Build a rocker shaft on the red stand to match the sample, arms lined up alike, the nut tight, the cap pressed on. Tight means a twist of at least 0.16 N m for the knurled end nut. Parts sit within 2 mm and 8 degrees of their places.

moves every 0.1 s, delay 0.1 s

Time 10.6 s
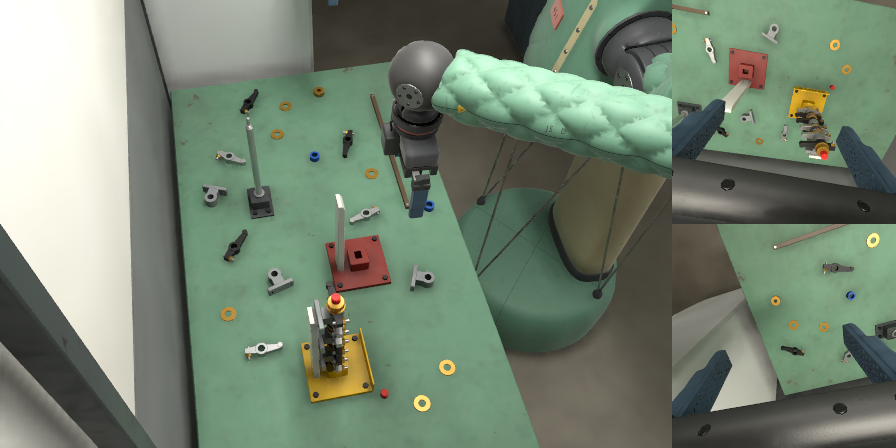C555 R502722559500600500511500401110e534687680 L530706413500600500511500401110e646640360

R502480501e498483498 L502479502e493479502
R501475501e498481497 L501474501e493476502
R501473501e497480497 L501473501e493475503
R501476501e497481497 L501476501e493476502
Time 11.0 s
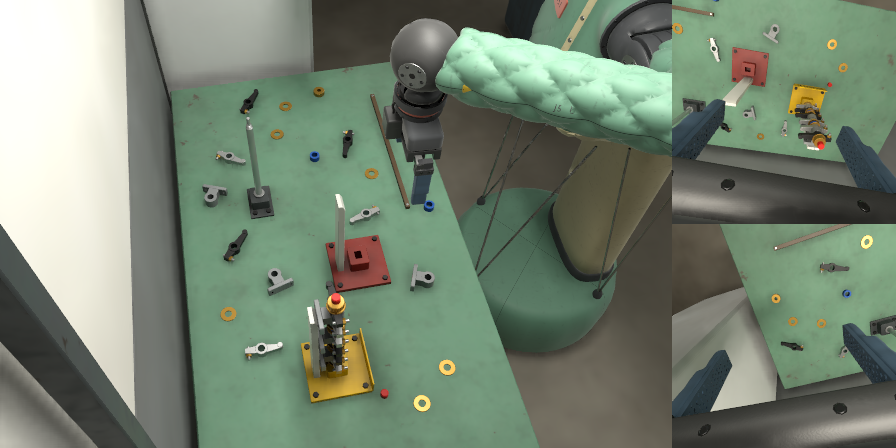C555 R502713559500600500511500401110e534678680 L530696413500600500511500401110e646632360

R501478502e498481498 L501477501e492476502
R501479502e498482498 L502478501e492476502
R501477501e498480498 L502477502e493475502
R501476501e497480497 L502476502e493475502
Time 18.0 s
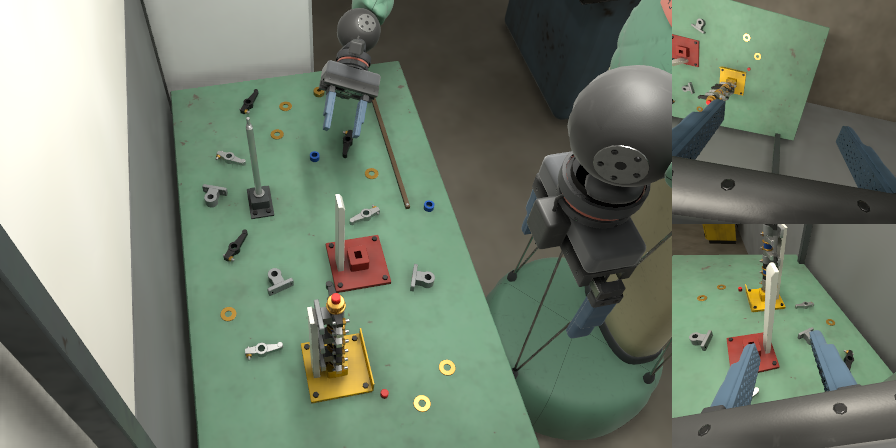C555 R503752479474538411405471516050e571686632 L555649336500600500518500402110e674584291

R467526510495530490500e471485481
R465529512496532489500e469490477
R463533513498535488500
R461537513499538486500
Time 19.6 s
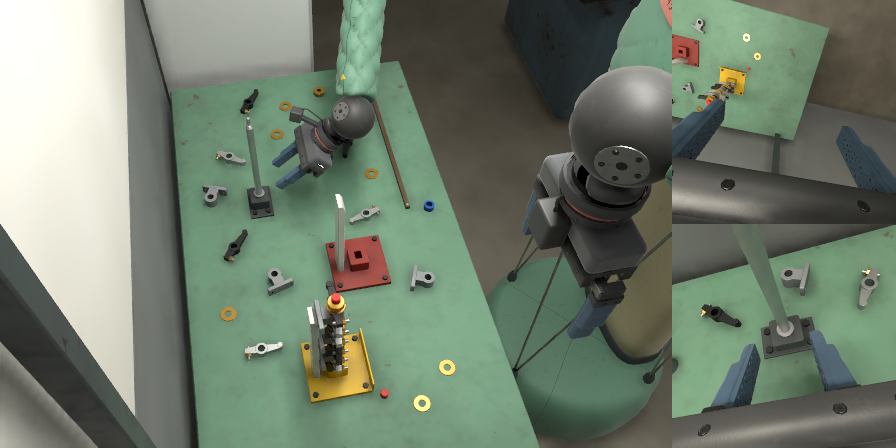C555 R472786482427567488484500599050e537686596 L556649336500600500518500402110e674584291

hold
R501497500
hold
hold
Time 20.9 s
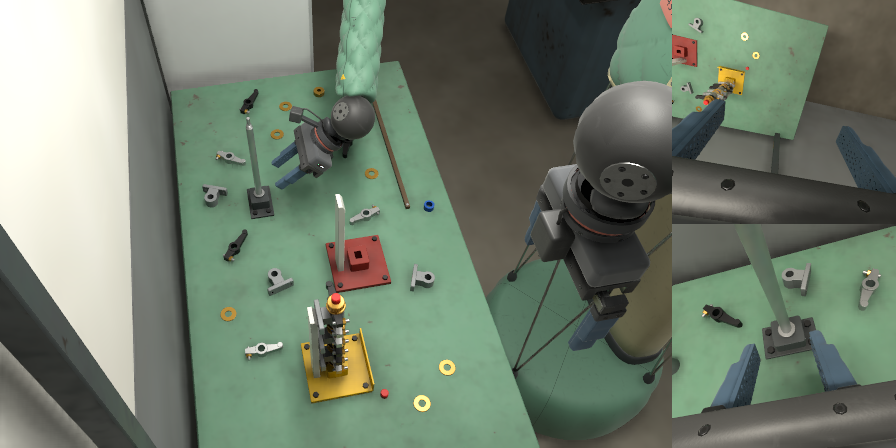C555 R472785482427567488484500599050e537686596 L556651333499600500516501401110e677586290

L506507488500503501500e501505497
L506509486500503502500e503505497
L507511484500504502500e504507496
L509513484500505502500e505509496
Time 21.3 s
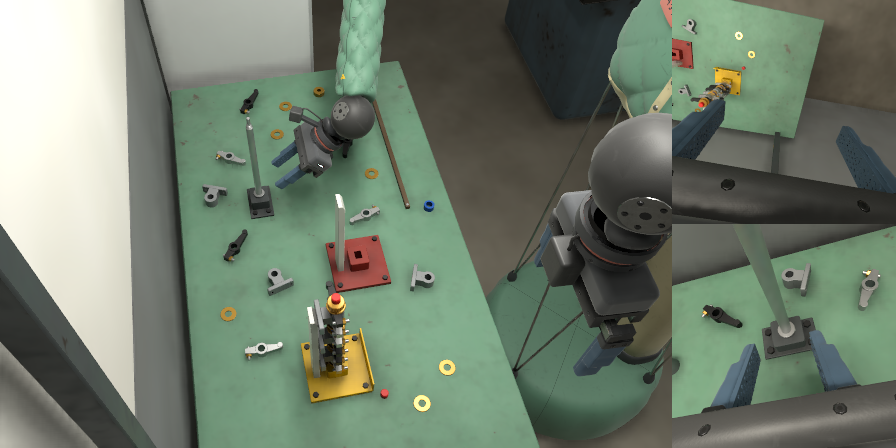C555 R472785482427567488484500599050e537686596 L558655327497600500511501401110e682590287

L509514484499505502500e505509496
L509516483499506502500e505512495
L509518483499507502500e505513494
L509520483500507502500e507515493
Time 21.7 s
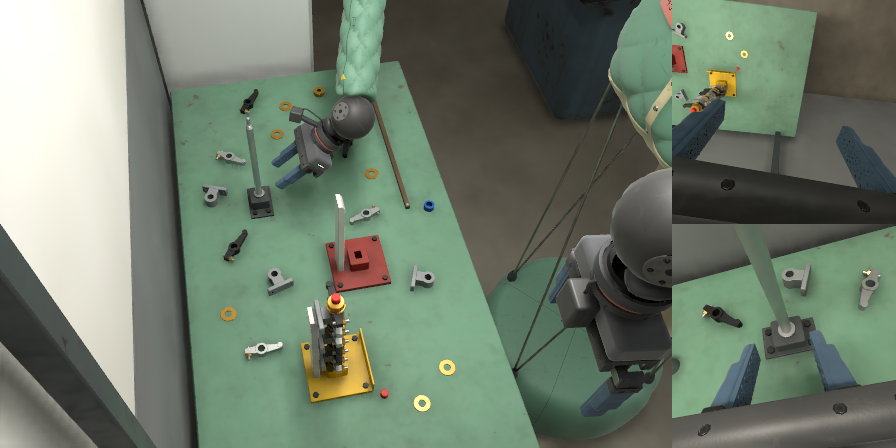C555 R472785482427567488484500599050e537686596 L561662319494600501503501400110e688597285

L509522483500508502500e506517493
L510524484499509502500e506520492
L509526486499510503500e506521492
L509528487499510503500e505522492
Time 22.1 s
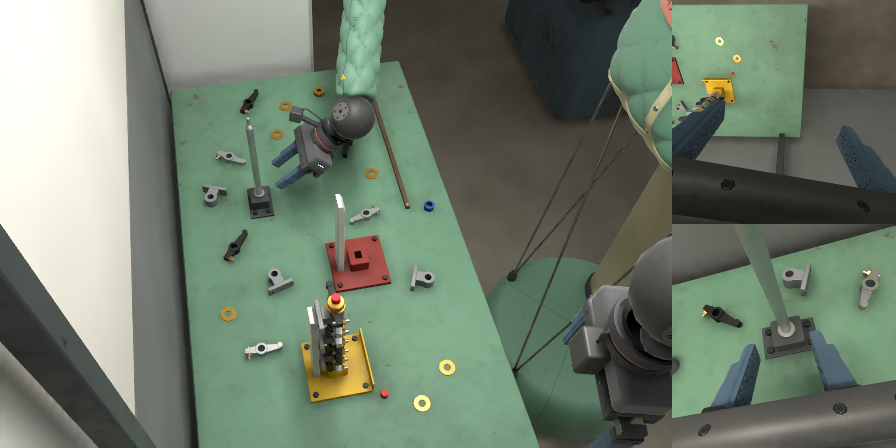C555 R472785482427567488484500599050e537686596 L564672312491600501491500400110e694606282

L508530490500511503500
L507531493499512502500e502528490
L506534494499513503500e500532490
L504535497499514503500e499536489
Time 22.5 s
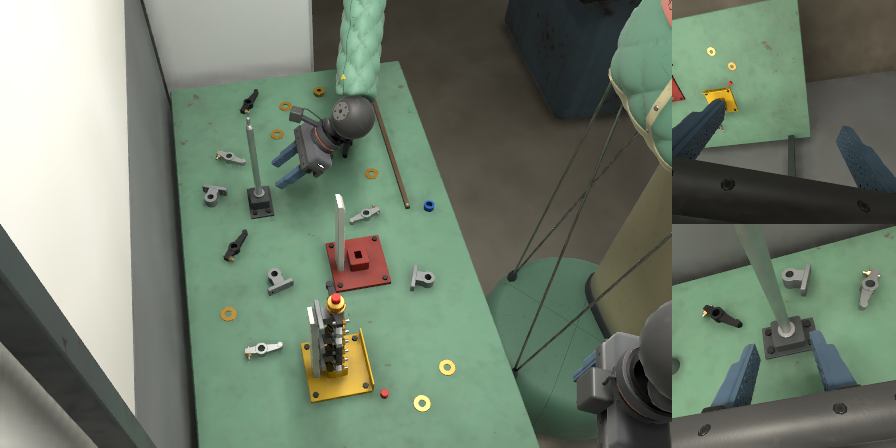C555 R472785482427567488484500599050e537686596 L567686307487599503474499403110e698615279

L503536500499515503500e496539489
L502536503499516503500e495542489
L501537507499518503500e493544489
L499537510498519503500e490546489
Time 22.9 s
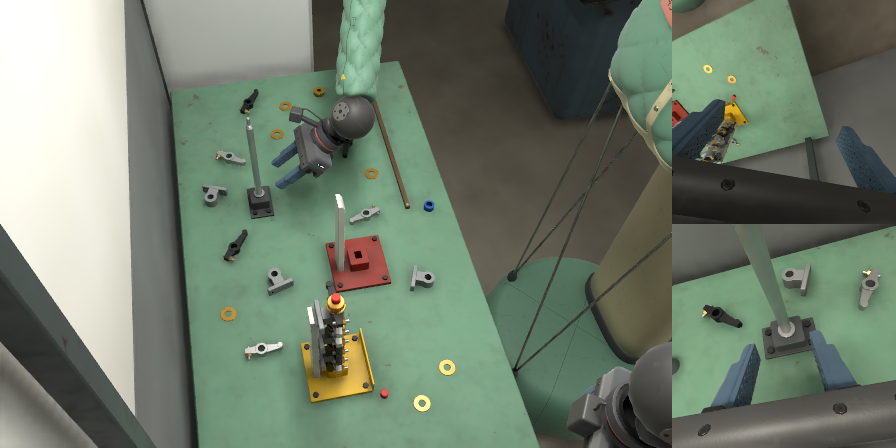C555 R472785482427567488484500599050e537686596 L567700306484599505456498410110e699624277

L498536512497519503500e489545490
L496536514497520504500e486544492
Re496498495 L494535517497521504500e485542492
L493534520496522504500e481540493
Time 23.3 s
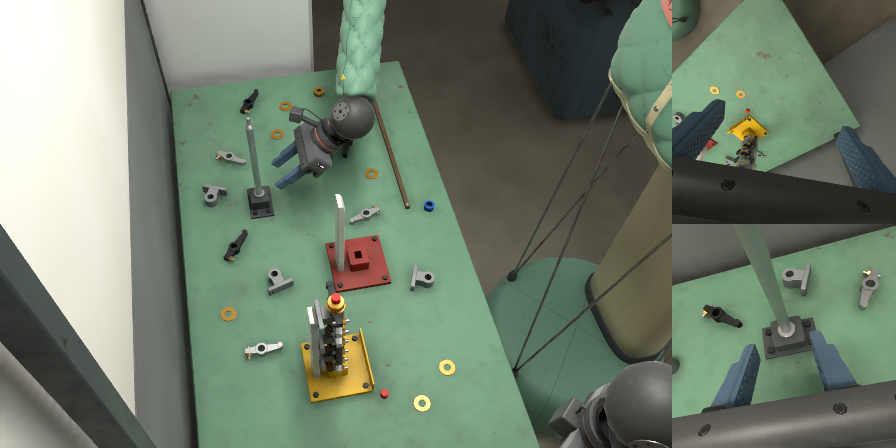C555 R472786482427567488484500599050e537686596 L566718312481598507430492429110e696642273

L492531522495522504500e479538493
L492531524495523504500e477536495
L490530527495524504500
L490528528495524504500
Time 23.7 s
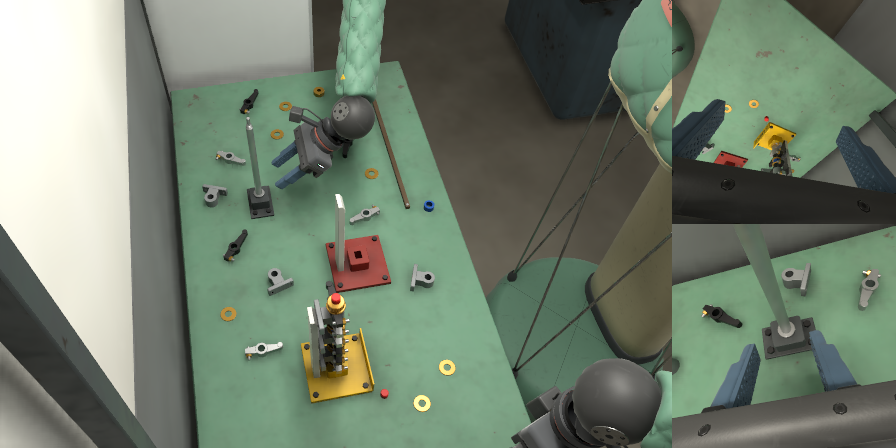C555 R472785482427567488484500599050e537685596 L562730319478597508414484452110e691651272

Re498501497 L489525530495524504500e473530497
L490524531494525505500e471525498
R501498501 L488524535493528506500e467525499
L486527542492532506500e461528499
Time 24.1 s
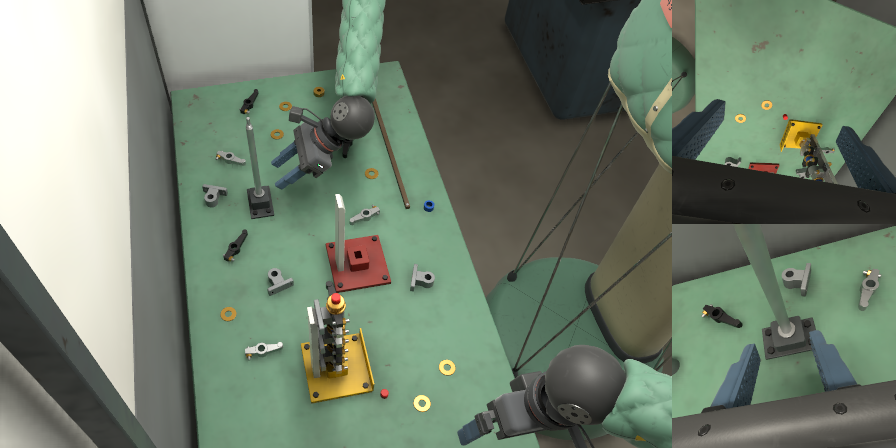C555 R472785482427567488483500599050e537685596 L558740329476597509404478481110e684660271

L487523539492529505500e461522500
L490517532492525505500e467516501
L491515533492526505500e468512500
L493513532492525505500e466510502
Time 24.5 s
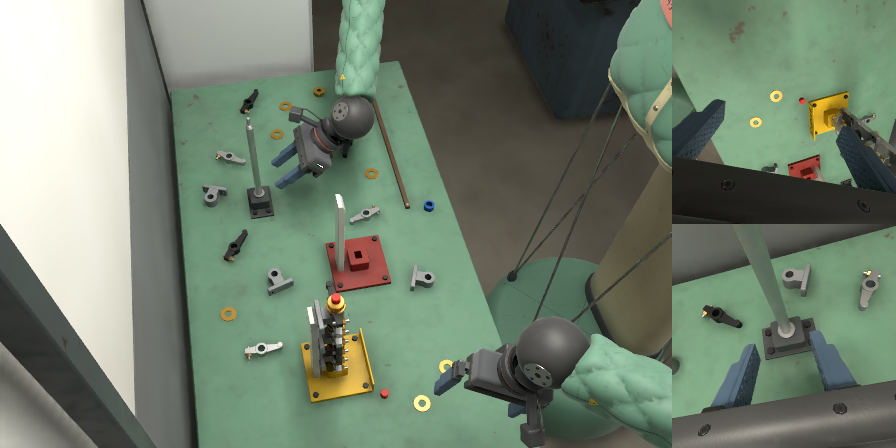C555 R472785482427567488484500599050e537685595 L553751344472596509407471524110e671668271

L493511531492525505500e466507502
L494510530492524505500e467507503
L494509529492524505500e468505503
L495508527492523505500e467501504
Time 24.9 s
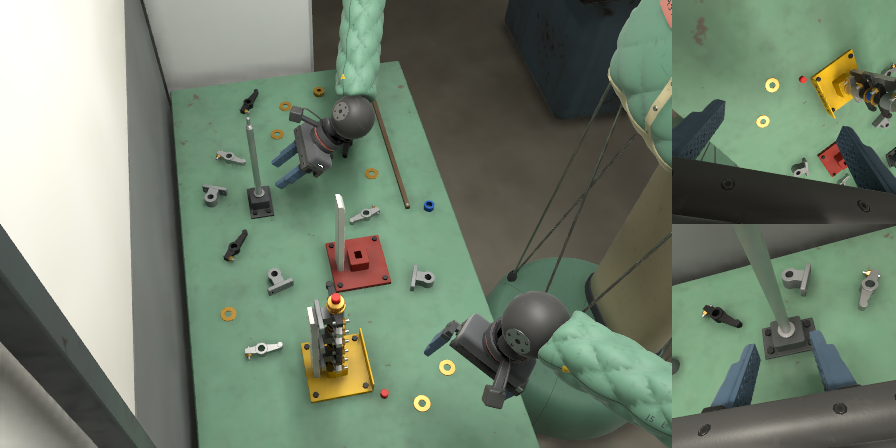C555 R472785482427567488484500599050e537685596 L550756357469595508425470558110e659671272

L497507524492522504500e469499504
L498506523492521504500e471497503
L498505522492520504500e470498505
L499505519492519504500e473496504
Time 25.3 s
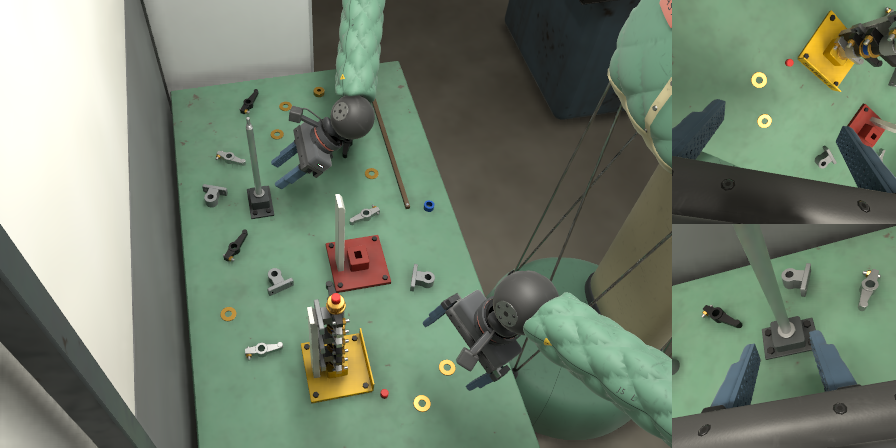C555 R472785482427567488484500599050e537685596 L548761368465593508453475585110e645670273

L499504517493519504500e474496506
L500503516493518503500e476494504
L500502515493516503500e475493505
L501502513493515503500e477493505
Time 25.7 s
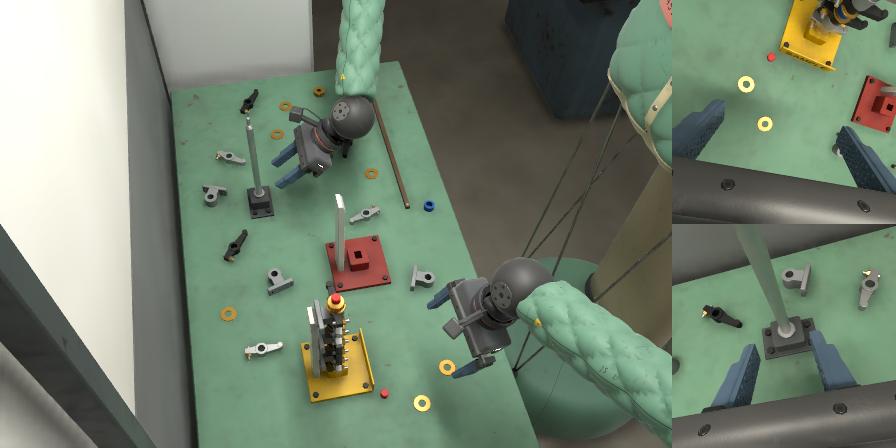C555 R472785482427567488484500599050e537685596 L547763375462592508479483596110e637667275

L501502511494514503500e479494506
L502502509494513502500e480492505
L502501508494512502500e482492504
L501500507495511502500e485495504
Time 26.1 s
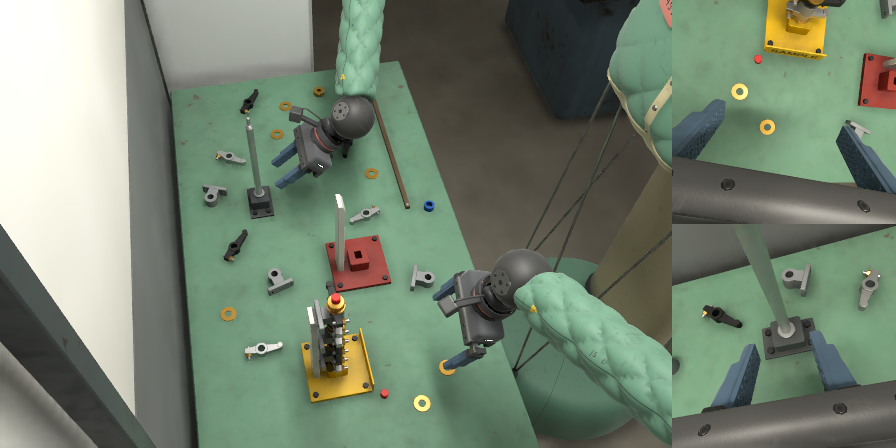C555 R472785482427567488484500599050e537685596 L547764379460591508499491600110e631664277

L501500506496509502500e486495504
L501500505496507502500e486495504
L501499504497507501500e488495504
L502500503497505501500e489495503
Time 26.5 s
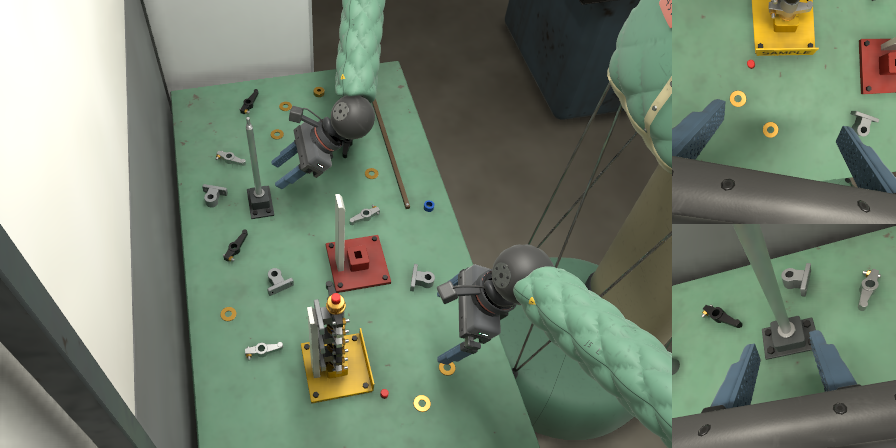C555 R472785482427567488484500599050e537685596 L547765381459591507511497599110e628663277

L501500502498504501500
L502499502
L501499502499501500500
hold
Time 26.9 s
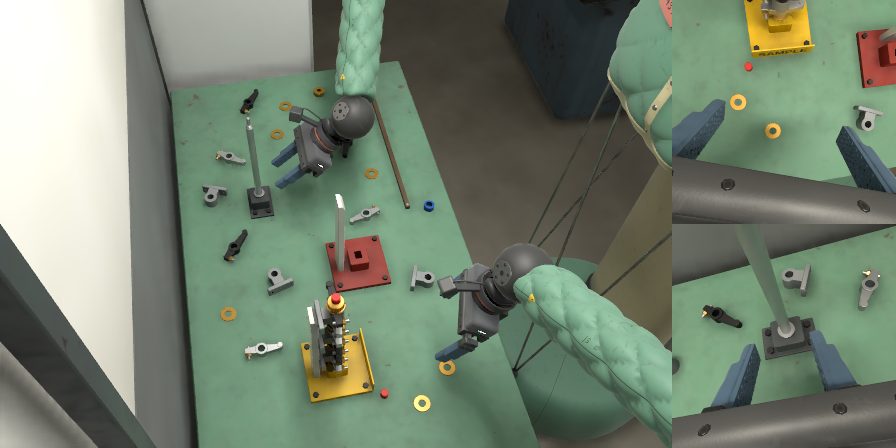C555 R472785482427567488484500599050e537685596 L548765381458591508517500599110e626661278

hold
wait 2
L502498501
L502497501
L502497501
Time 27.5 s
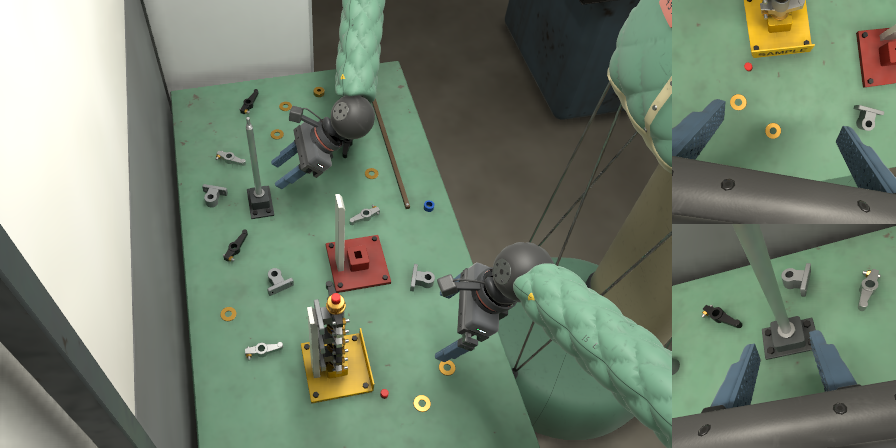C555 R472785482427567488484500599050e537685596 L548765382458591507517500599110e626661278

hold
hold
hold
R494502500500499500500
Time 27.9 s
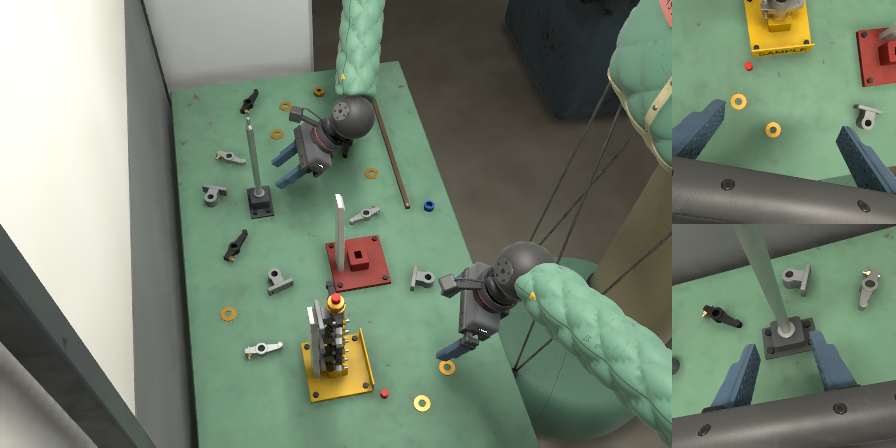C555 R472785482427567488484500599050e537685596 L548765382458591507517500599110e626661278

R487505499
R481508498
R480508498
R482507498
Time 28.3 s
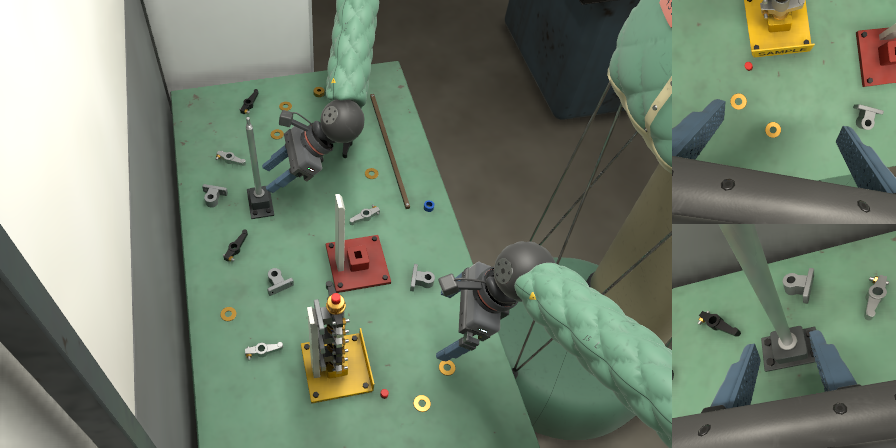C555 R465789481427567487483500598050e535686592 L548765382458591507517500599110e626661278

R486506498
R490504499
R494502500500500500460
R497500501500500500460
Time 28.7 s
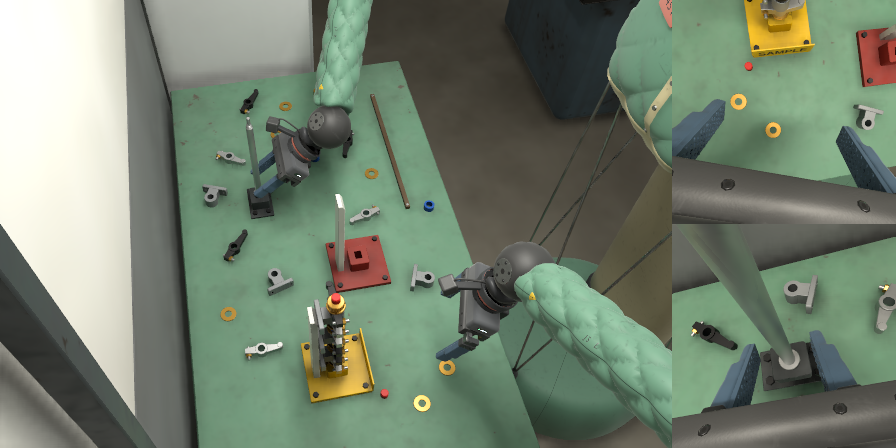C555 R460791480427567487483500598050e534687590 L548765382458591507517500599110e626661278

R500499501500500500460
R501499501500500500464
hold
hold
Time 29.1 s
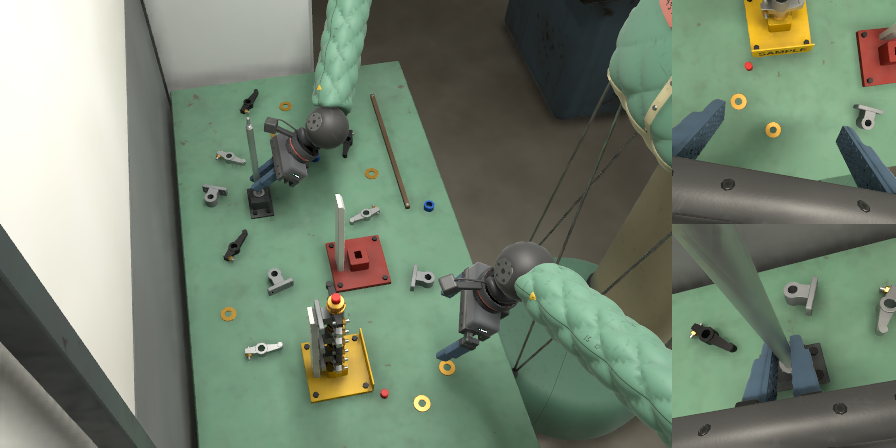C555 R459791480427567487483500598013e534687589 L548765382458591507517500599110e626661278

R501497501
R501490501
R501480501
R502472500
R507470499
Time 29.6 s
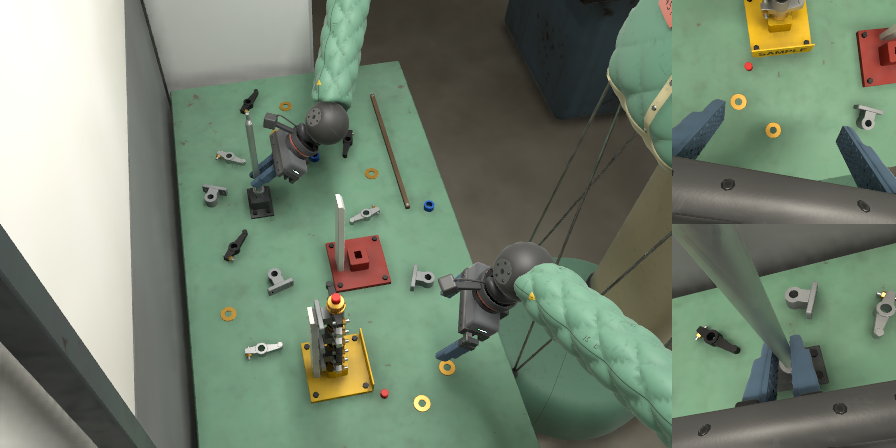C555 R460787480427567487483500598013e534686591 L548765382458591507517500599110e626661278

R523476495e499492502
R540484491e499498499
R554492485e499507495
R562498479e497513489
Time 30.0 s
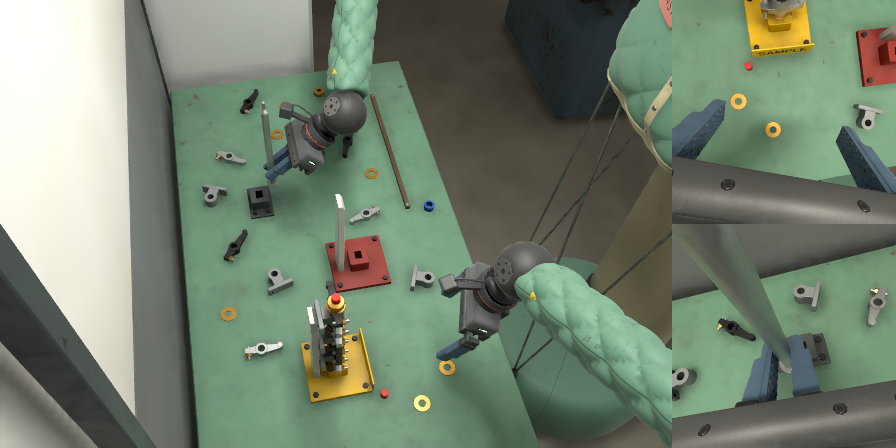C555 R471778477427567487483500598013e534681593 L548765382458591507517500599110e626661278

R564502473
R562503469
R558503463
R553502457
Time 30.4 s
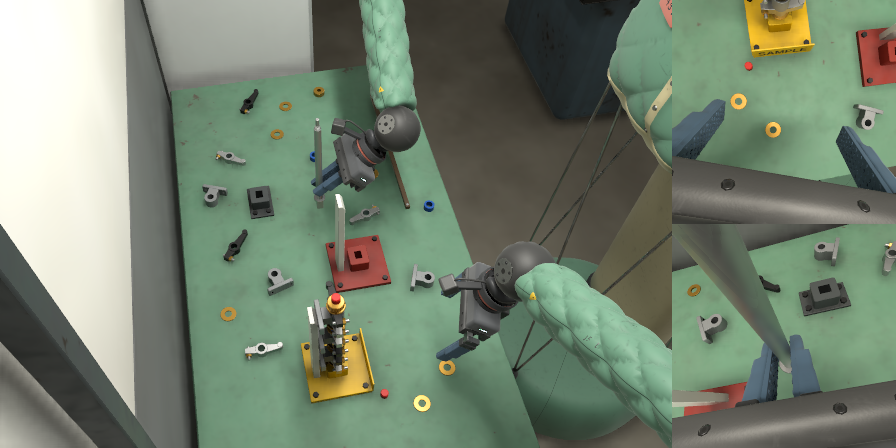C555 R499779463427567487483500598013e532691585 L548765382458591507517500599110e626661278

R542502453e485522449
R532501451
R519501458
R509502470
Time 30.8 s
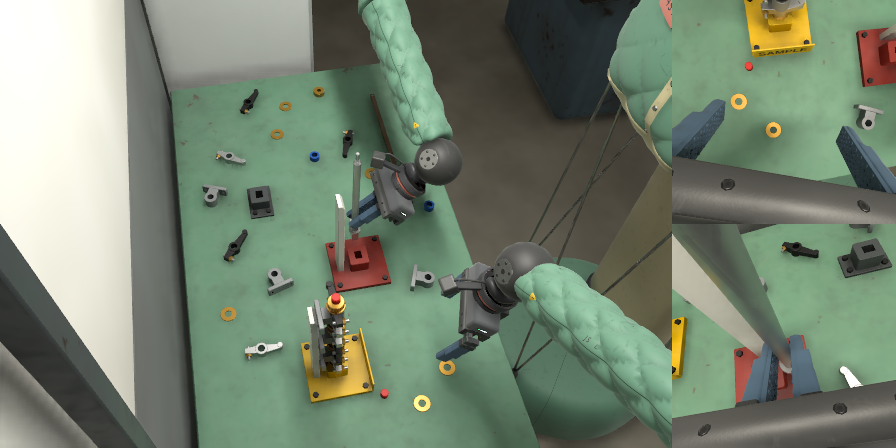C555 R512781443427567488483499599013e527699565 L548765381458591507517500599110e626661278

R503502484
R500501495
R500500500
R501499501
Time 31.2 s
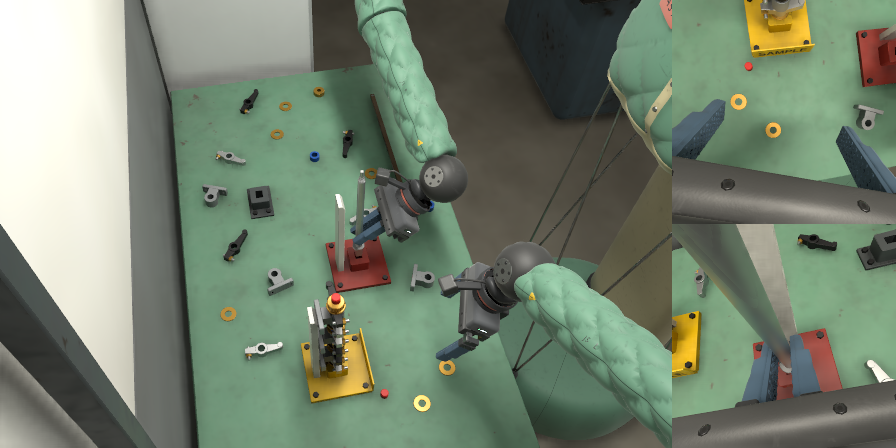C555 R512782439427567488483500599013e526701561 L548765382458591507517500599110e626661278

hold
hold
R501498501499500501500
R502499502497499502500
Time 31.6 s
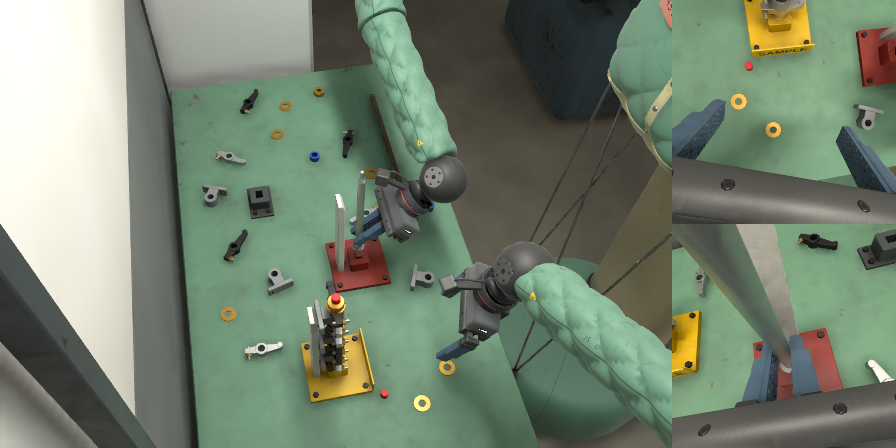C555 R513782439427567487483500598013e526701561 L548765381458591507517500599110e626661278

R503501502496499503500
R503502503495500504500
R502502503496500503500
R501502502497500502500
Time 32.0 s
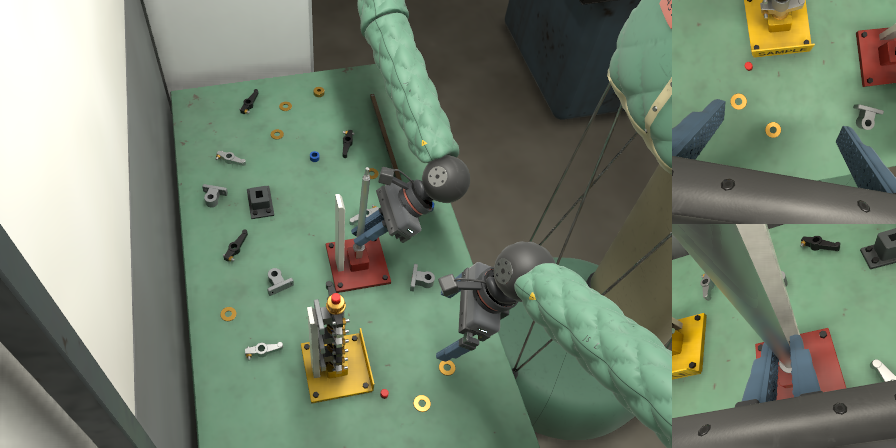C555 R513783439424563483482504598013e527703562 L548765382458591507517500599110e626661278

R501500501
R501500502
R501500502
R502501503
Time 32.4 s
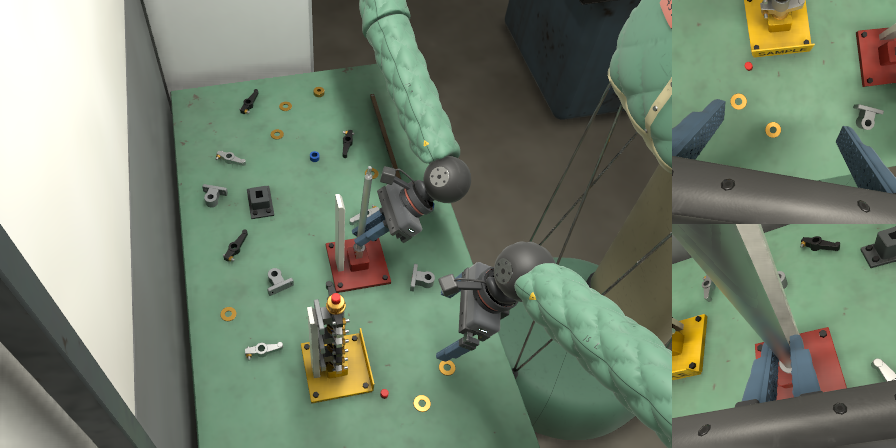C555 R513784440424562482482506598013e528704564 L548765381458591507517500599110e626661278

hold
R502500502501500499500
R501501501503500498500
R500502500504500498500
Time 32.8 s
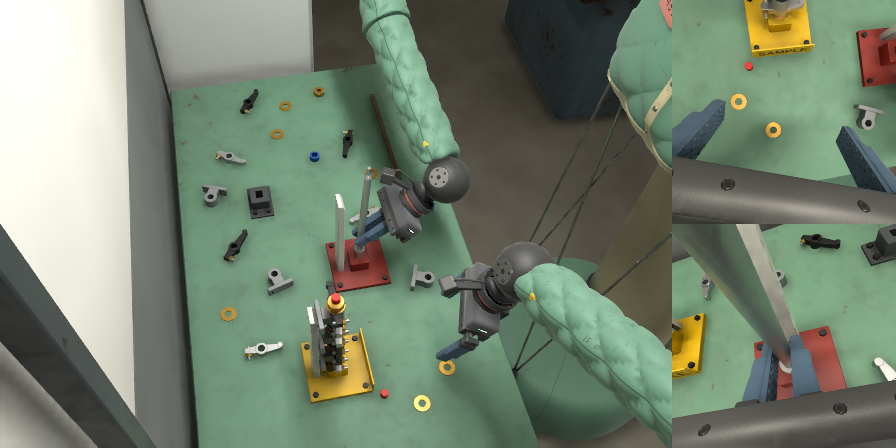C555 R513785440424563483482505598013e528705563 L548765381458591507517500599110e626661278

R500503499505500497500
R500503499504500497500
R500504500503500498500
R501504500502500499500
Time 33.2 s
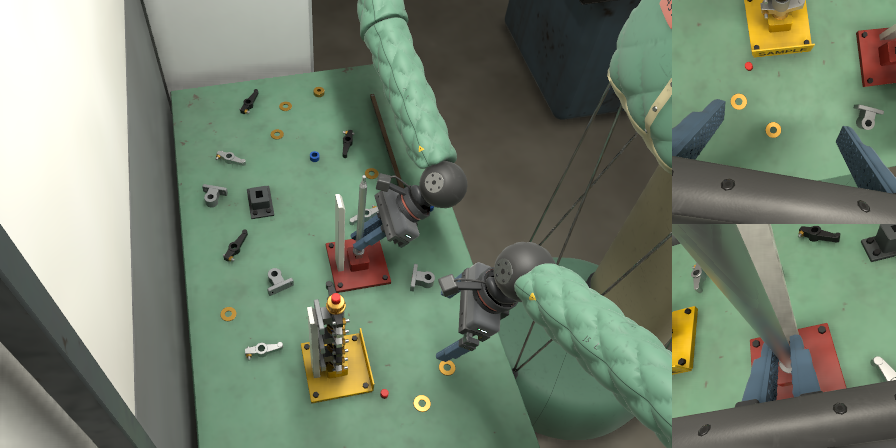C555 R513787439426566486482501598013e527704561 L548765381458591507517500599110e626661278

R501503501
R501502501
R501503501500500500517
hold
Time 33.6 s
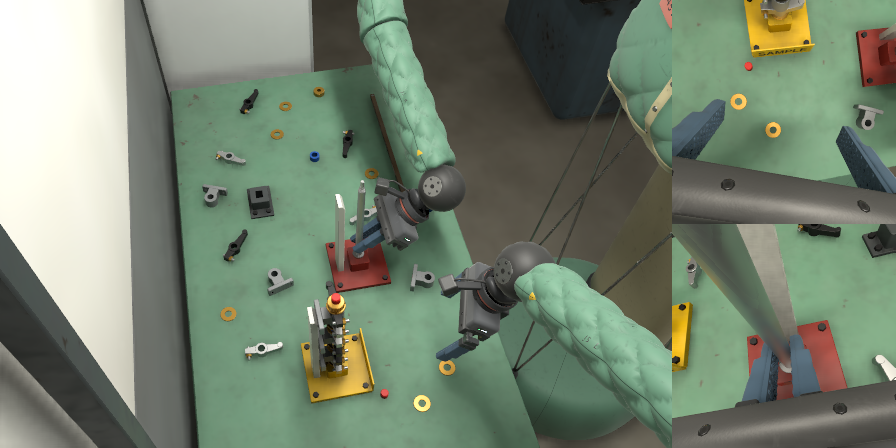C555 R513790439427567487482500598013e527705560 L548765382458591507517500599110e626661278

hold
hold
hold
hold
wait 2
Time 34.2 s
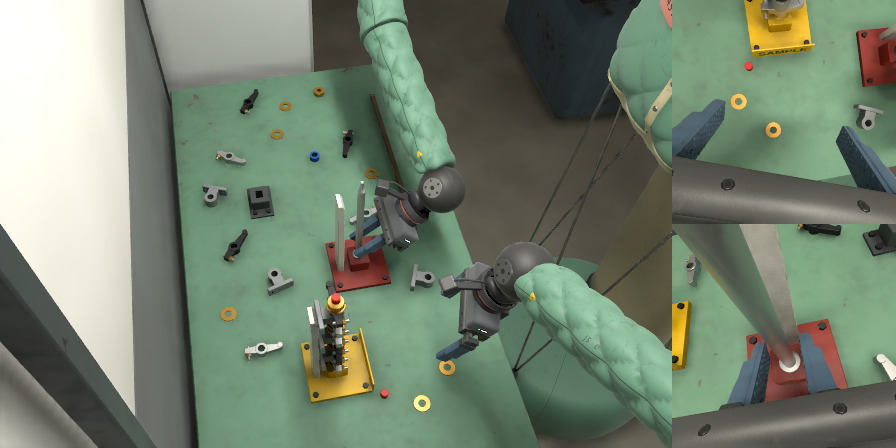C555 R513790439427567487482500598030e528705560 L548765382458591507517500599110e626661278

R501498502
hold
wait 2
R508492502
R515486505e498495501
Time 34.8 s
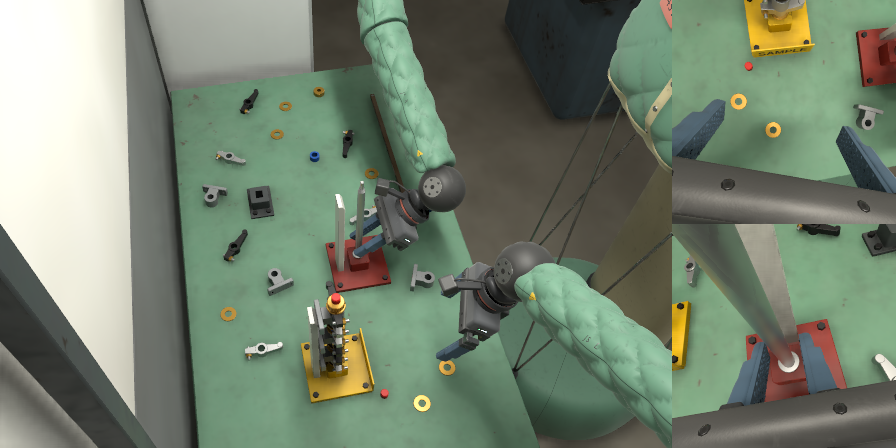C555 R513790439427567487482500598030e528705560 L548765382458591507517500599110e626661278

R516485508500499500500
R512490515500497500500
R509499533500495499500
R506505552500494499518
